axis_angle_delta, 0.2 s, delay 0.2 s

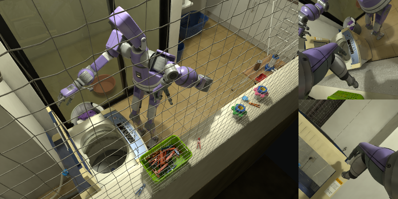R 602 -172 1236, 60 -21 -77, 78 -2 62, 32, tips 15 14 124, 15 79 125, 6 43 74, -10 40 66. L 269 360 1280, 31 43 -85, -9 90 43, 71, tips 15 12 123, 15 -105 123, 6 -44 74, -10 -40 66. Base. Camera 942 749 2300, -50 -36 -79, -56 82 -2

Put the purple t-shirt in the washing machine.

right position: -6.8 -6.1 -4.1; rotation: -0.48 0.52 -0.70 10.0; gripper: 3.2; thumb: 0.0 0.0 0.0; index: 0.1 0.0 0.0; middle: 0.0 0.0 0.1; ring: 0.0 0.0 0.0
left position: 0.0 0.0 0.0; rotation: 0.99 0.05 0.12 0.1; gripper: 7.1; thumb: 0.0 0.0 0.0; index: 0.0 0.0 0.0; middle: 0.0 0.0 0.0; ring: 0.0 0.0 0.0
base: 0.0 0.0 0.0
